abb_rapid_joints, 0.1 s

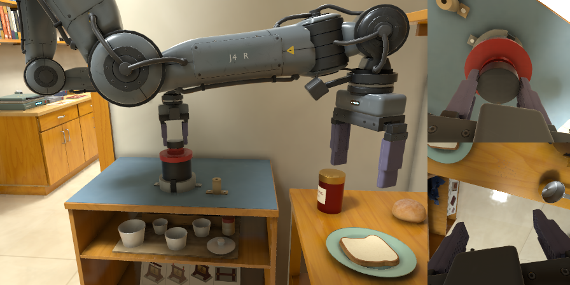R joints 22 8 7 79 23 -103 -32, 538 -384 1108, 0 0 -100, 0 -100 0, 94. L joints -10 -8 11 103 -26 -93 -84, 361 235 1008, -1 -7 -100, -99 12 0, 56. Torso joints 729. Base. Camera 155 -770 1298, 31 91 -28, 94 -33 -2
T_ROB_R: MoveAbsJ [21.9,8.3,6.9,78.8,23.4,-102.7,-32.4], vmax, fine, tool0;
T_ROB_R: g_MoveTo 94.0;
T_ROB_L: MoveAbsJ [-10.2,-7.7,11.5,103.0,-26.0,-93.2,-83.8], vmax, fine, tool0;
T_ROB_L: g_MoveTo 55.6;
Set_torso [729.0];
Set_base [0.0,0.0,0.0];

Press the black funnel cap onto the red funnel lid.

T_ROB_L: MoveAbsJ [-10.4,-7.2,10.7,102.9,-25.8,-93.0,-83.2], vmax, fine, tool0;
T_ROB_L: g_MoveTo 44.5;
